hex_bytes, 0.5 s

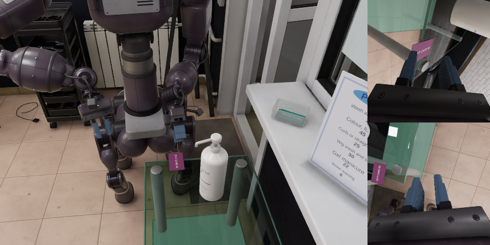R -254 610 684, 28 81 -51, -87 -2 -50, 21. L -17 743 805, 18 57 -80, 13 -82 -55, 40. Camera 1480, 0 64 77, 100 0 0

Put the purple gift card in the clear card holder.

800801800800800800C657176EF8BD7A97498B193A
